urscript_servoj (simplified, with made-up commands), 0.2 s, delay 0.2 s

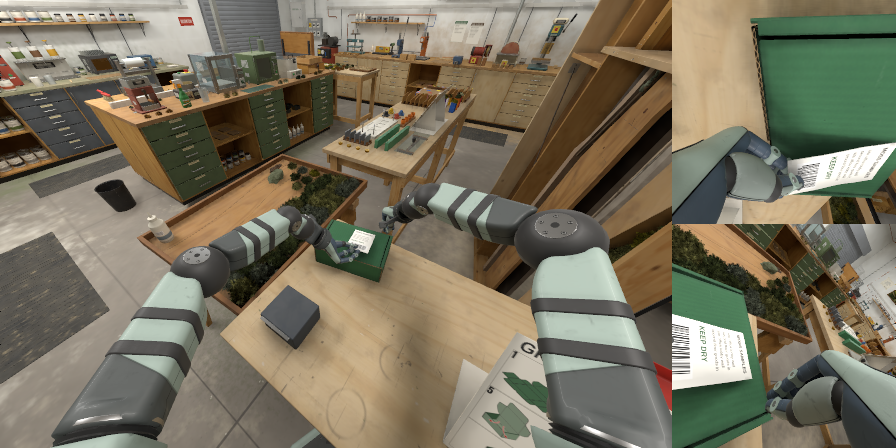R joints 110 22 49 68 35 -6 -47, 675 -172 136, 0 -1 -100, 98 22 0, 0, tips 12 34 105, 18 42 105, 4 41 105, -10 42 102. L joints 86 10 79 51 42 -36 89, 617 -61 105, 34 -92 -20, 44 -3 90, 0, tips 13 -33 105, 18 -41 105, 4 -47 105, -10 -39 102. Torso joints 805. Base. Head 0 43. Camera 139 -2 664, 73 0 -68, 0 -100 0
right: servoj([1.9244, 0.3831, 0.8505, 1.1948, 0.6125, -0.0965, -0.8232])
right: rq_move(255)
right: set_thumb([0.012, 0.034, 0.105])
right: set_index([0.018, 0.042, 0.105])
right: set_middle([0.004, 0.041, 0.105])
right: set_ring([-0.010, 0.042, 0.102])
left: servoj([1.5084, 0.1788, 1.3750, 0.8817, 0.7357, -0.6322, 1.5479])
left: rq_move(255)
left: set_thumb([0.013, -0.033, 0.105])
left: set_index([0.018, -0.041, 0.105])
left: set_middle([0.004, -0.047, 0.105])
left: set_ring([-0.010, -0.039, 0.102])
set_torso([0.805])
set_base([0.000, 0.000, 0.0000])
set_head([0.0004, 0.7488])

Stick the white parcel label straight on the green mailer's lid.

right: servoj([1.8101, 0.1864, 0.9043, 0.9725, 0.6531, -0.1103, -0.7960])
right: rq_move(254)
right: set_thumb([0.013, 0.038, 0.103])
right: set_index([0.017, 0.039, 0.104])
right: set_middle([0.004, 0.040, 0.104])
right: set_ring([-0.010, 0.043, 0.102])
left: servoj([1.5080, 0.1801, 1.3756, 0.8834, 0.7355, -0.6307, 1.5476])
left: set_thumb([0.014, -0.038, 0.104])
left: set_index([0.017, -0.038, 0.104])
left: set_middle([0.004, -0.046, 0.105])
set_base([0.000, 0.000, -0.0001])
